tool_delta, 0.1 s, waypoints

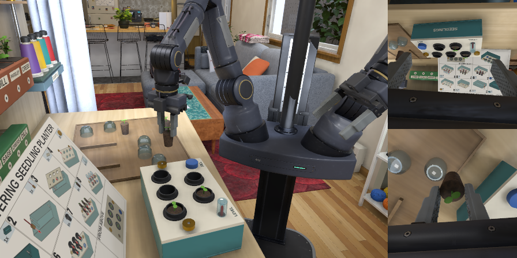R -74 358 780, 0 100 1, 86 1 -51, 33. L 319 241 586, -68 73 -6, 8 0 -100, 110. Base. Camera 1364, 1 41 91, 100 -2 0

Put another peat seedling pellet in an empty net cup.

R351600468500500504499 L500500500500500500500 B500500500
